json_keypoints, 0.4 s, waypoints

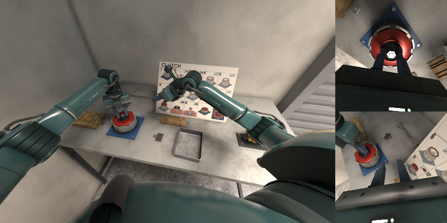R 571 -139 175, 59 48 -65, 64 -77 1, 30. L 594 50 93, 0 1 -100, 9 -100 -1, 29. Base. Head -19 44. Camera 107 -27 534, 68 -24 -69, -33 -94 0
{"right": {"points": [500.1, -196.3, 252.6, 555.3, -119.4, 174.8, 587.2, -157.9, 175.4]}, "left": {"points": [593.9, 49.0, 212.8, 596.2, 25.4, 92.7, 592.0, 73.9, 93.0]}, "base": [0.0, 0.0, 0.000], "head": [-0.336, 0.767]}

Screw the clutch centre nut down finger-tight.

{"right": {"points": [500.3, -196.3, 252.3, 555.5, -119.4, 174.5, 587.4, -157.9, 175.1]}, "left": {"points": [594.6, 49.0, 213.2, 614.3, 35.8, 93.1, 574.0, 63.1, 93.3]}, "head": [-0.335, 0.766]}
